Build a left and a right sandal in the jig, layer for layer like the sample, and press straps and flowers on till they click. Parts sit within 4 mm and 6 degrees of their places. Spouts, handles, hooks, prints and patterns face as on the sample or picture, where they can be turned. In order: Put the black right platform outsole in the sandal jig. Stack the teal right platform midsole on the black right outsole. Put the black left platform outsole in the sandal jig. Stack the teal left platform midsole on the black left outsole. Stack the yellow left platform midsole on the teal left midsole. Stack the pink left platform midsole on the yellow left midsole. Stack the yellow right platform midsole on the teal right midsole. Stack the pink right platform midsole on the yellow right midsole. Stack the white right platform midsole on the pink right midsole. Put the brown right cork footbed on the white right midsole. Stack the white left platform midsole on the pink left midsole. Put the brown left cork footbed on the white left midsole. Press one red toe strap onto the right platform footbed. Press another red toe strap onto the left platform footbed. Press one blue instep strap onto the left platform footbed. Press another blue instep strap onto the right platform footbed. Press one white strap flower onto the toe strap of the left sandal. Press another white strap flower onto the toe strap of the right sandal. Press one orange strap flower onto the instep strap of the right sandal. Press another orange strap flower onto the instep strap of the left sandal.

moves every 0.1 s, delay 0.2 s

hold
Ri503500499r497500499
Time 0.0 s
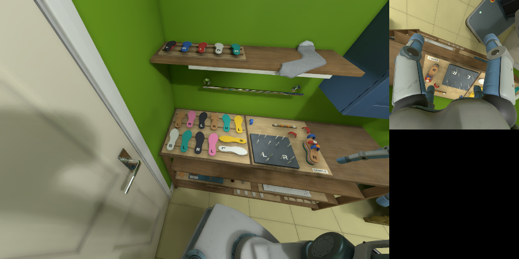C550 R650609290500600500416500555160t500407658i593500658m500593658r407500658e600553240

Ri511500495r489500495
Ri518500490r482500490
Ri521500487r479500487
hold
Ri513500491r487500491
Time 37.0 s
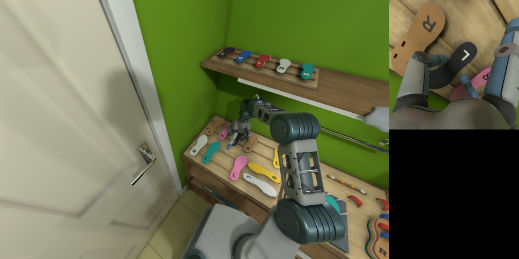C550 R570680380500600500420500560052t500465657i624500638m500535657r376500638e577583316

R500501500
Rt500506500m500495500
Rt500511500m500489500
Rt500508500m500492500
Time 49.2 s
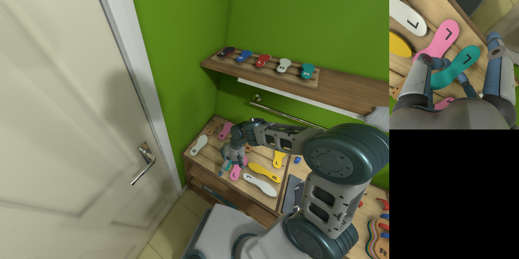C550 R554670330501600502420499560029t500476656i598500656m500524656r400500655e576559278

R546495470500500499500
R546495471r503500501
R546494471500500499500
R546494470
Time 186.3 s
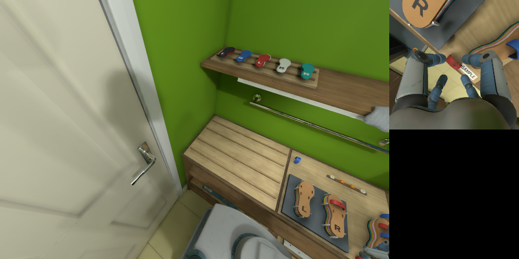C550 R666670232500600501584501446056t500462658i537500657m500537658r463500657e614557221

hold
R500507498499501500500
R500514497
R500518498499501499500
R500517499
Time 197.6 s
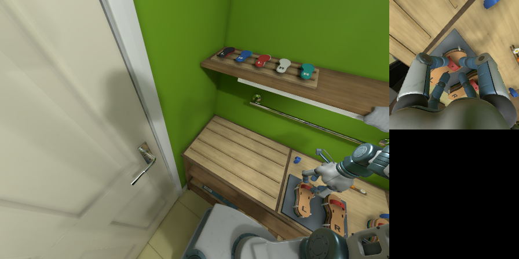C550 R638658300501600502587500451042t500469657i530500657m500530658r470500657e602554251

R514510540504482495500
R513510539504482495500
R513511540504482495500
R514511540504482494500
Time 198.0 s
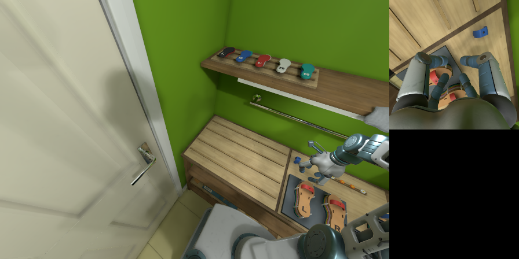C550 R644661317505600508597497476044t500469658i531500657m500531658r469500657e607558263

R514510537504483494500
R511508530503486495500
R508506522502490496500
R504503512502494498500
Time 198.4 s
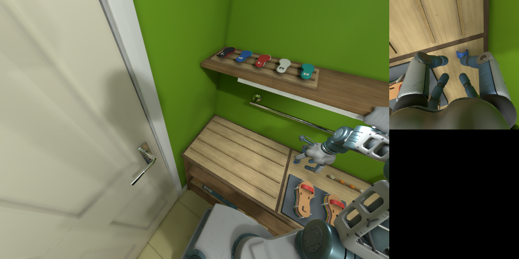C550 R650666333510598515599490501044t500468658i531500657m500531658r469500657e611563273

hold
hold
R500500500
hold
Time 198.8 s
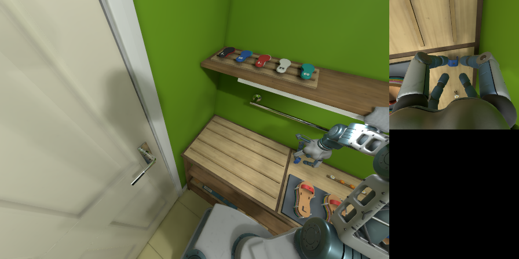C550 R652667338511598517599488508044t500468658i531500657m500531658r469500657e612564275

hold
hold
R501507502500501499500
R502515504500502499500
R502520504
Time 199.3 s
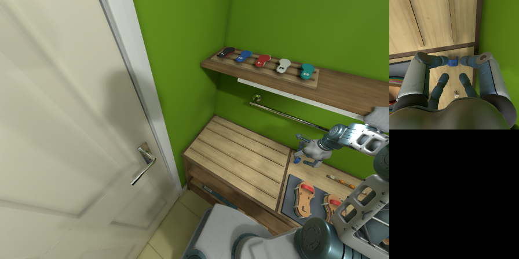C550 R652667338511598518599487508044t500468658i531500657m500531658r469500657e612564276

R501518501500501500500
R500514500
R499509500
R500504500
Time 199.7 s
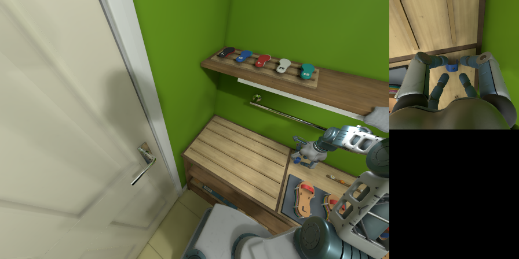C550 R652675339512598517599487506044t500468658i531500657m500531658r469500657e614567280

hold
hold
Rt500505500i495500500m500494500r505500500
hold
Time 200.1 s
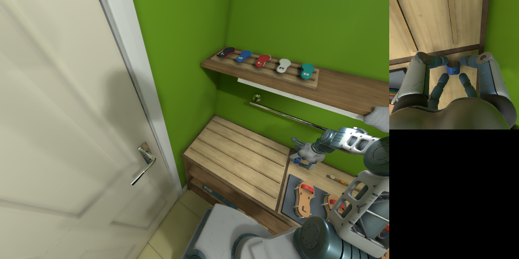C550 R652677339512598517599487506044t500468658i531500657m500531658r469500657e614568280

Rt500505500
Rt500505500i495500500m500495500r505500500
Rt500501500i499500500m500498500r501500500
Rt500504498i494500498m500493497r506500498
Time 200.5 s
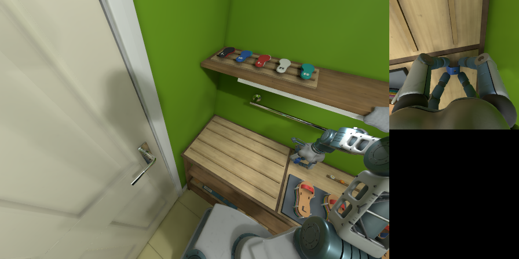C550 R652677339512598517599487506032t500474658i526500657m500525658r474500657e614568280

Rt500507496i489500495m500487494r512500495
Rt500510495i485500493m500484492r515500493
Rm500486494
Rt500508497i487500494m500488494
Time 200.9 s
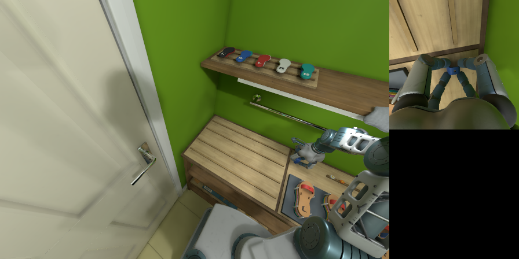C550 R652677339512598517599487506027t500476656i524500657m500522657r476500657e614568280

hold
hold
R497490493499506501500m500489495
R493480485499513502500
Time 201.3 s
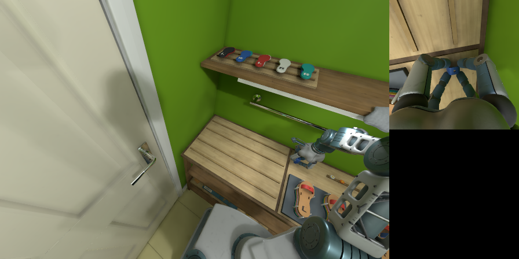C550 R652677339512598517599487506026t500476656i524500656m500521656r476500657e614568280

R488475474499522502500e486483475
R484476464498530503500
R483478459498535503500
R482480459498536502500
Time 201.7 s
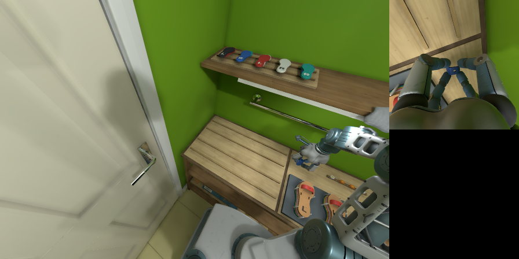C550 R648667328513598512597490476026t500476656i524500656m500521656r476500657e609561271

R481480460498535501500
R481480459498535500500
R482482459498536499500
R482485459498536499500
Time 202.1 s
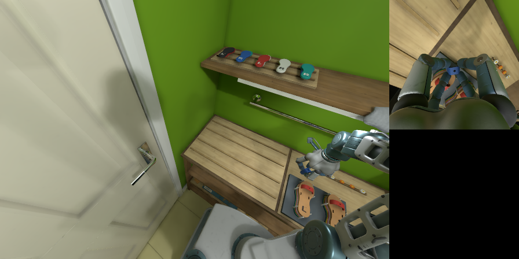C550 R640659310516599503572491431026t500476656i524500656m500521656r476500657e600554257

R482492460498535498500
R483499463499532497500
R487508472499525498500i487499495r514499494
R492514481499516499500i487499495r514499494e502501496
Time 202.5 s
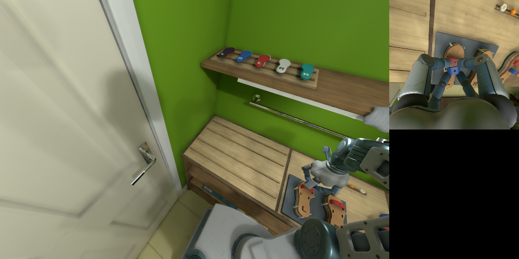C550 R633655293518598493528488405026t500476656i524500656m500521656r476500657e592552245

R496512491499508499500i487499494r514499493e506501500
Ri487498494r514498494e504501500
Ri487498494r514498494
Ri487498494r514498494
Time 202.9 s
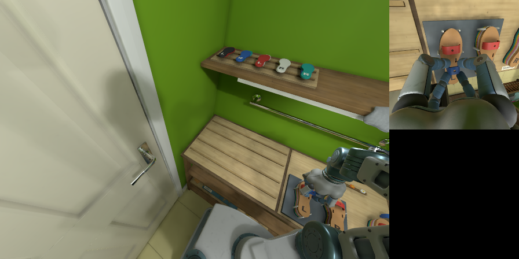C550 R631659288518598490513487402026t500476656i524500657m500521656r476500656e593552244

Ri487498494r514498494
R500500500i487498494r514498494
Ri487498494r514498494
Ri487498494m500490496r514498494
R500501500i487498494r514498494
R500505500500502500500i487498494r514498493
R500508501501503500500i487498494r514498493
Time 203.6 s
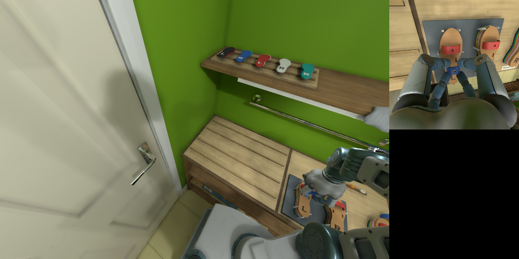C550 R631659288518598490513487402026t500476656i524500656m500522656r476500657e593552244

R500508501i487498494r514498493
R500507500i487498494r514498493e506501503
R501506500i487498494r514498494e507501502
R501505499i487497494r514498494e505501502
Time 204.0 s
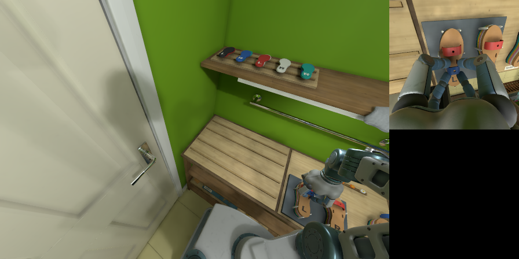C550 R631662288518598490511488401026t500476656i524500656m500522657r476500656e595552246

R500504500i487497494r514497494e503501501
Ri487497494r514497493e502501500
Ri487497494r514497493
R500500500i487497494r514497493
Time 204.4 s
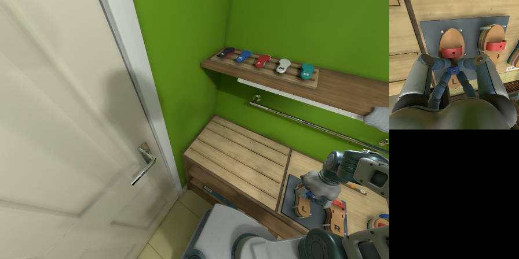C550 R631664288518598490511488401026t500476656i524500656m500522657r476500656e596553246

Ri487497494r514497494
Ri487497494r514497494
Ri487497494r514497494
Ri487497494r514497494
Rt500506498i490498496m500492497r511498496
Rt500502499i497499499m500497499r504499499
Rt500499500i501500500m500501500r499500500
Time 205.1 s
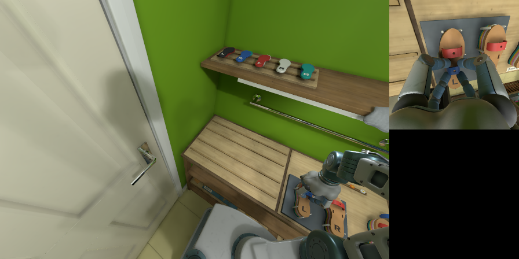C550 R631664288518598490511488401026t500476656i524500656m500522657r476500656e596553246

Rt500497500i503500500m500503500r497500500
Rt500495500i505500500m500505500r495500500
hold
Rm500505500r498500500
